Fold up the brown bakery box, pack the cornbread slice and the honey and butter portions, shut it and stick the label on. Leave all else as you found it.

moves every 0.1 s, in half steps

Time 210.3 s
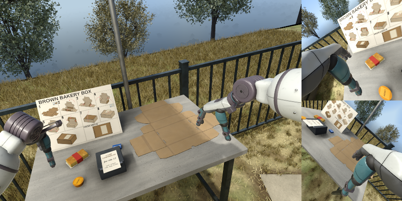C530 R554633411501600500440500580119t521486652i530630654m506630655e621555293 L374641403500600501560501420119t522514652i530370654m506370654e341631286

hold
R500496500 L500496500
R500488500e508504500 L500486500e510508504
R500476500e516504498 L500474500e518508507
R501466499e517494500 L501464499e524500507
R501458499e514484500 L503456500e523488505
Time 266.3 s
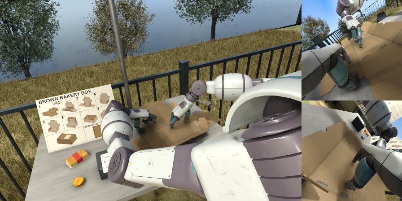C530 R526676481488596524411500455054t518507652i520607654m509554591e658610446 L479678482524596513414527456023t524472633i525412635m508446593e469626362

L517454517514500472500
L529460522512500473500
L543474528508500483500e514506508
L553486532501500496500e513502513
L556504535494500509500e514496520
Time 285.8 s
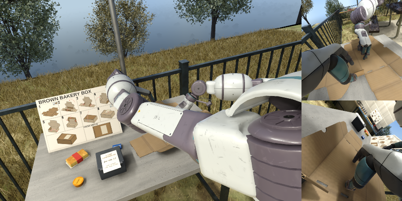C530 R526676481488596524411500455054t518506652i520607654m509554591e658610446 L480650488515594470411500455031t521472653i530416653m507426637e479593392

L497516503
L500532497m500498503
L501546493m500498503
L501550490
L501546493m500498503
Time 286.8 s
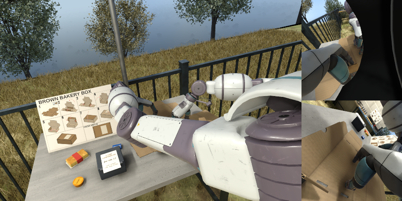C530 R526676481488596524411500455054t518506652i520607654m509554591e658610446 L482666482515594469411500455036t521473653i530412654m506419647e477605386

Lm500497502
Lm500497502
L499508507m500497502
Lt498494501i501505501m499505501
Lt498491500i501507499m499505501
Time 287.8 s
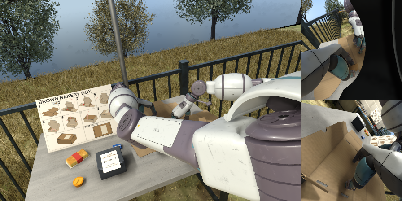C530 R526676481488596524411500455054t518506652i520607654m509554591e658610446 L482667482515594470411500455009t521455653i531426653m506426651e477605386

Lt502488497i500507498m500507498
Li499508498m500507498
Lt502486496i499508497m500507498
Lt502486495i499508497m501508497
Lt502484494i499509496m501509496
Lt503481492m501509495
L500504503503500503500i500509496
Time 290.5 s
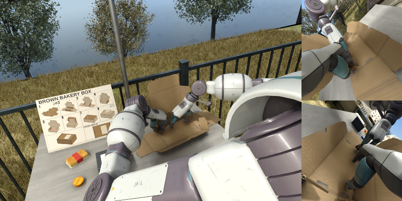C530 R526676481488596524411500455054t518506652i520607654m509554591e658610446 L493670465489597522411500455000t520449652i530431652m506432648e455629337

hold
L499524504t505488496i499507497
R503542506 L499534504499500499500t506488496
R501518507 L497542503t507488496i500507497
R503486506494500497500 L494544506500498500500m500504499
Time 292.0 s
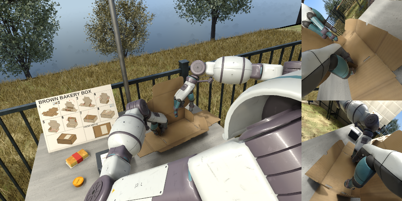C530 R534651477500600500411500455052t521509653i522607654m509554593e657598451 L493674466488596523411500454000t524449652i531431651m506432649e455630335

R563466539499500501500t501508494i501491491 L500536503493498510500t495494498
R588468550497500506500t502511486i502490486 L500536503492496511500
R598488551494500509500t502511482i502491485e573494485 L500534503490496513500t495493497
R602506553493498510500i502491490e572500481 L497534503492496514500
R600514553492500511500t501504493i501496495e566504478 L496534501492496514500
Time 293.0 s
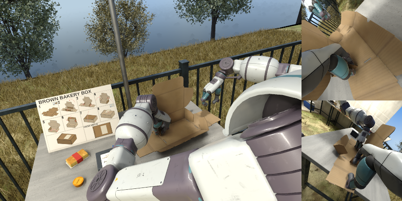C530 R577660499487599493412486455025t524526633i525589635m508554593e684600443 L495675466471595514415482450000t522453652i530434649m506435647e457627342

R543592531t500502500e498528490 Lt500493498
R526562520e497518494
R509526508e499506499
R497504503
hold
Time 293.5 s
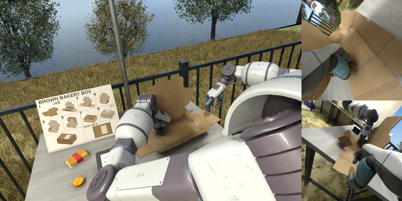C530 R582670502488599494412486455024t524528633i525589635m509554593e683604441 L495675466471595513415481450000t522453653i530434649m506435647e457627342

hold
hold
Lt503480493i499515492m500489502
Lt502478493m500491500
Lm501491499
Lt501479493m500490501
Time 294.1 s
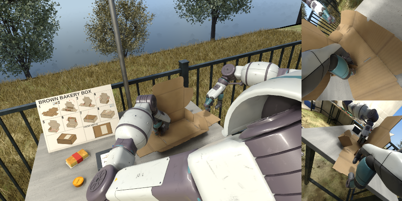C530 R582670502488599494412486455024t524528633i525589635m509554593e683604441 L494675466471595513416481450001t523452653i531435649m506426647e457627342

Lm500488502
Lt500480492m499487503
Lm499487502
hold
hold
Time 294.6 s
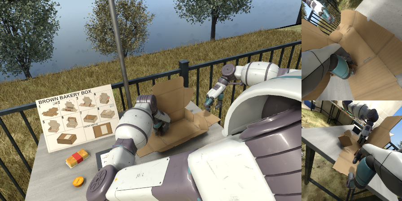C530 R582670502488599494412486455024t524528633i525589635m509554593e683604441 L494675466470595513416481450010t522452653i531435648m506409650e457627342

R497522503 Lt503480492m500490501
R496540501499500501500 Lt502480492m500487501
R496546501 Lm500486502
R499536504 Lm500484502
R499532504 Lm500483502
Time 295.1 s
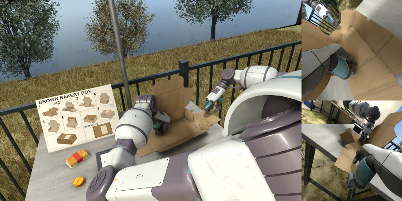C530 R581677502487599493412485455024t524528633i525589635m509554593e681607441 L494675466471595514416481449012t523451652i531434649m505403649e457627342

R499532501 Lt501480493
R490522499
R483508495
R477502492
R479502493e496496504
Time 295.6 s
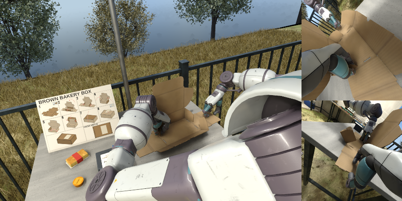C530 R579680500487599493412486455024t524528633i525589635m509554593e680610440 L494675466471595514416482449014t523451653i531434649m505399649e456628341

R486504497
hold
hold
R490498499t500503499
R490490499
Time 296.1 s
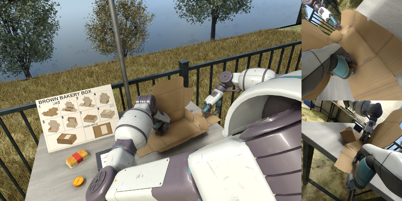C530 R578680500487599494412486455026t525525634i525589635m509554593e680609441 L494675466471595514416482449014t522451653i531434649m505399649e456628341

R489484500t499504498
R489480500
R486474497499498501500t499506497
R482468496496498504500
R476466493494500509500t499507497
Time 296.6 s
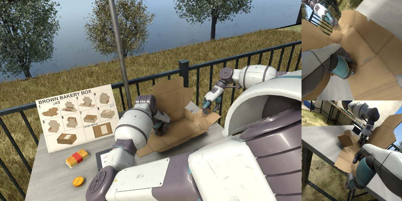C530 R577672499486599492412484455026t525525634i525589635m509554593e681607441 L494675466471595514416482449014t522451653i531434649m505399649e456628341

R474468492493500510500
R472472489494500509500
R470472490494500509500
R467478488496498507500t499505499e496496504
R469482489497498506500
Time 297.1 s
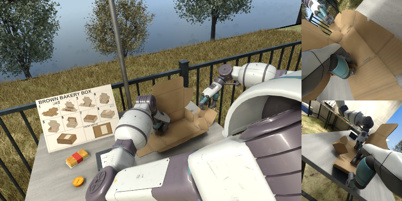C530 R571664496479597489414476455022t524530631i525589635m509554593e681607441 L494675466471595514416482449014t522451653i531434649m505399649e456628341

R493484501497500506500t499504500
R523488517496500507500t499502501
R543508528496500507500
R541532526496500504500t500500501 Lt503481493m500503502
R533552521497500503500t501498501 Lm500508503
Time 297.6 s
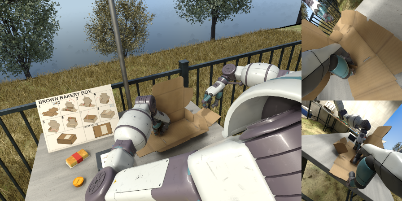C530 R577665499474596487415471456020t523532633i525589635m509554593e683607440 L494675466471595515416482449015t522452653i531435648m505398649e456628341

R523560517t501496501
R511564511e489516494 Li499514492m501508503
R503562506e486514497 Lm501506503
R497542503 Lm502502503
hold
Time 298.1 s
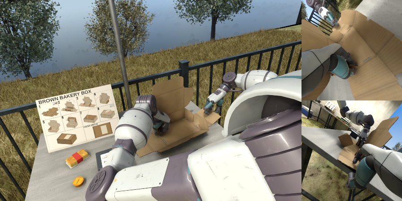C530 R579678501474595486415470456024t524528633i525589635m509554593e680612439 L494675466471594515416481450011t523452653i532435648m506407651e456627342

hold
hold
R499504501
hold
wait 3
L497524500486502506500
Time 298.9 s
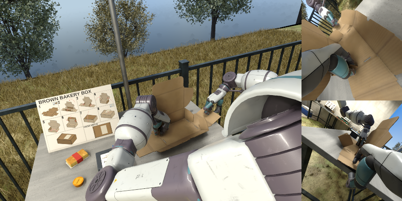C530 R579678501474596486415470456024t524528633i525589635m509554593e680612439 L494675466471594515416482450011t523452653i532435648m506407651e456627341

R497504500 L499520504479502510500
R484504493500502497500 L499514507476500513500
R472506486 L499510507476500513500
R462506482501500496500 L497506506476500513500
R462502482 L499506507478500514500
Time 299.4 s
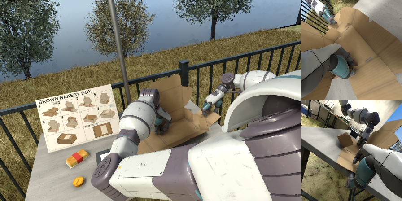C530 R575678498476596487414472456024t524528633i525589635m509554593e679612439 L494674467463593500417468454011t524453653i532435648m507408651e459624352

R467476485 L497506506483500512500
R476448488499500504500 Lm497489499
R479430490496502510500e513482504 Lt500480493m496490498
R477432489493500513500e510486504 L497510497t499480493m495491498
R473436488493500513500e503490503 Lt498480493m495488499
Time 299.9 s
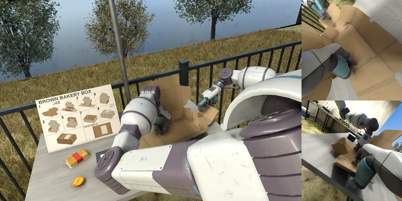C530 R569668495472595486415469457024t524528633i525589635m509554593e681610440 L494673468461592495418463456013t524452653i532433649m504403649e461622356

R469440483492500514500e499498501 Lt497480493m498486501
R462442482492500514500 Lm502487503
R457450478493500513500
R449454475493500513500 Lt501481494m506505504
R445460474494500511500 Lm506508503
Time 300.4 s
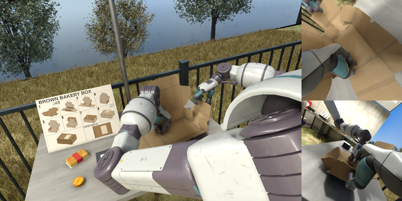C530 R557651489461590480420456459024t524527634i525589635m509554593e679610440 L494673468462592495418464455015t523451653i532433649m504398649e461622356

R442470471496500507500e479504507 Lm506508503
R440478470e477500509 Lm504505503
R459488479t501501499e483500506 Lt500481493m500498503
Re492502503 Lt499481493m496491502
hold
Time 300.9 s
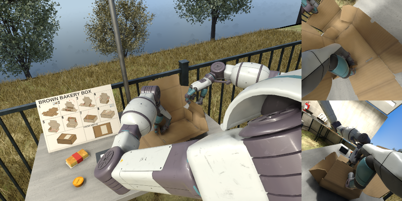C530 R546646484459588479421453460024t525528633i525589635m509554593e675610442 L494673468461592495418463456011t523451653i532433649m509407652e461622356

Lt501482494m494491498
Lm494492497
Lm494492497
Rt499500500 Lt500481493m496489499
R500500500 Lt499481493m501490501
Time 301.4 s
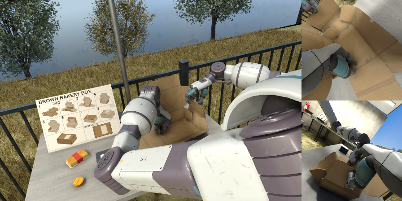C530 R546646484458588479421453460023t525528633i525589635m509554593e675610442 L494673468461592495418463456015t524451653i532433649m501399648e461622356

Lt498481493m506494503
Rt499499501
Lt501482494m504504503
Lm503508503
Lm503508503
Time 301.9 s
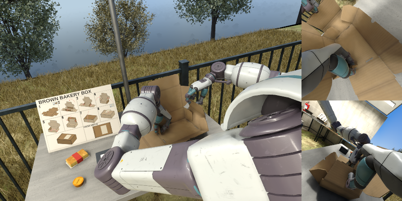C530 R547646484458588479421453460024t524527633i525589635m509554593e675610441 L494673468461592495418464455014t523451653i532433649m506401650e461622356

Lt500481493m503507503
Li497515492m501501503
Rt501500500 Lt499481493m499494502
hold
R500502503t501501500
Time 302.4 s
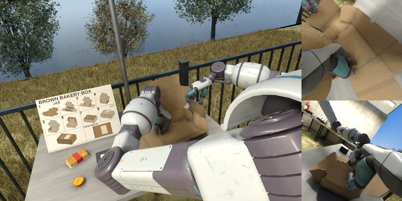C530 R547645483458588479421453460024t524527634i525589635m509554593e675610441 L494673468461592495418463456010t522450653i530432648m507407651e461622356

R514496508
R537486517
R554478525500502500500 Lt503482493m499492499
R558476526e538480495 Lt503482494m498490499
R545478516497512497500e545476494 Lt504483494m497490498
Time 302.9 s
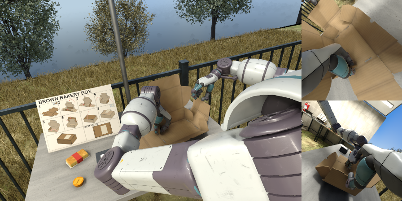C530 R557641488458588480421453461024t524528634i525589635m509554593e681608441 L494673468461592495418463456012t522450653i530432648m506405649e461622356

R531478505496524490500 Lm496487500
R523478494494530486500 Lm497485502
R523478491493534485500 Li500515492m499487502
R521478493493534485500
R523480494493534487500
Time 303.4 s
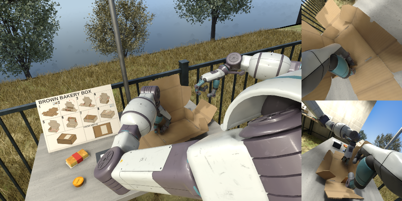C530 R563635487465592486408463488024t524528634i525589635m509554593e695600438 L493673468461592495418463456015t523450653i532432648m504399648e461622356

R523482494493534487500
R527488495490534487500
R530492495487532487500
R533500498486532489500e541464484
R535504498484532490500e542464483
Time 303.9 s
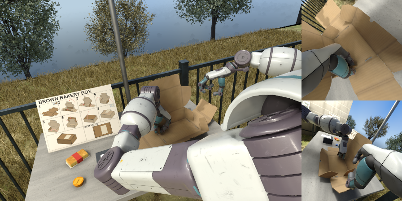C530 R571633486471595486405474519024t524528634i525589635m509554593e707591434 L493673468461592495418463456015t523450653i532432648m504398648e461622356

R538510498483532492500
R541518498482532493500
R542520500480530495500
R544524501479530496500
R544528501479530496500
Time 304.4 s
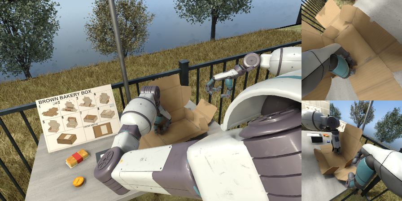C530 R580637485471593478412483545024t524528634i525589635m509554593e716585429 L493673468461592495418463456015t523450653i532432648m504398648e460622356

R547530501479530496500
R547530501477530497500
R547530501476530496500
R547528501477528495500
R533520501484520496500
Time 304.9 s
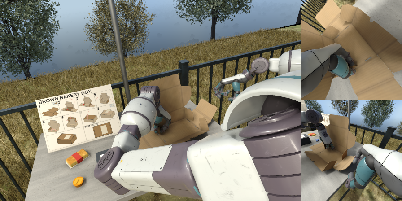C530 R593644484467589467429499570024t524528634i525589635m509554593e724582423 L493673468461592495418463456015t523450653i532432648m504398648e460622356

R516512501493510499500
hold
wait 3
Ri500500501
Rt500496506i500506508m499500507
Rt500483516i500520517m498507529
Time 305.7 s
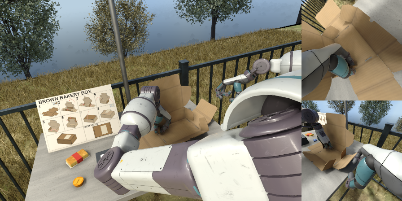C530 R594645484466588467430500572025t524527635i525590638m508554595e725582421 L493673468461592495418463456015t523450653i532432648m504398648e461622356

Rt499469519i502533517m497536553
Rt499466512i504529510m497566552
Rt499474503i505520501m495563531
Rt498487499m502537508
Ri502503499m502519500
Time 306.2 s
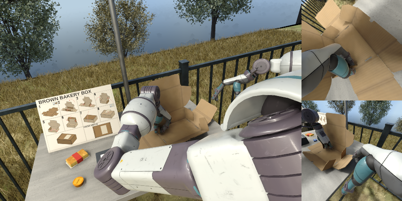C530 R594645484466588467430500572117t523487652i529628654m503621655e725582422 L493673468461592495418463456015t523450653i532432648m504398648e461622356

hold
hold
R516526504496502501500t499502500i500499500m500496499
R527550507493506504500t499506501i500497500m500496500
R531568505490508504500t499507501m500496500e508510489
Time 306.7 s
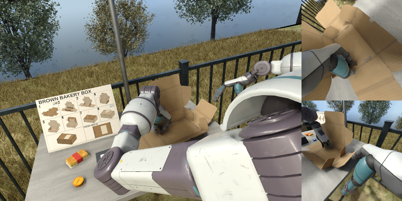C530 R597649485465587465432501573115t521489652i530622656m506626654e725583420 L493673468461592495418463456015t523450653i532432648m504398648e460622356

R520564503490508504500i500501499m500496500e503510494
R490550490i500504498
R460536481499502501500
R446520472501504501500t500502500i500508497
R450508474504508501500t500506501i500506498m500499500
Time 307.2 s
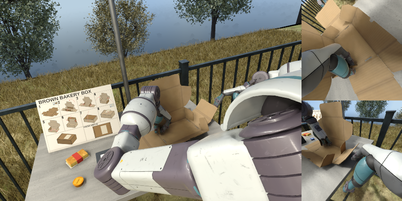C530 R593661482461584463435503576106t521494653i529618657m506622654e723587421 L494673468461592495418463456015t523450653i532432648m504398648e460622356

R459500471510514504500t500499500i501507498m499500500
R464498471514520505500i501504498m499500500
R467498468517520508500m500501500
R466496469518518510500i500503498
R467498471518518510500i500504498m501500500e505554469
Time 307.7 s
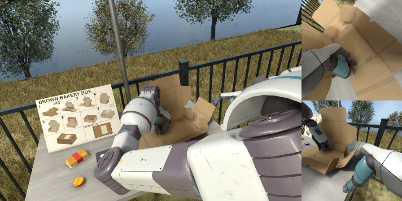C530 R583660475452586480447490584107t521494653i530619657m506623654e725590419 L494673468461592495418463456015t523450653i532432648m504398648e460622356

R467498474523518511500i500505498
R469498475527516512500t501503501i500508498m500499500
R470500473530516510500t501509501i500504499m500497500
R469504472530520504500t501514502i500499500m500495500
R469508472527526498500t500513501
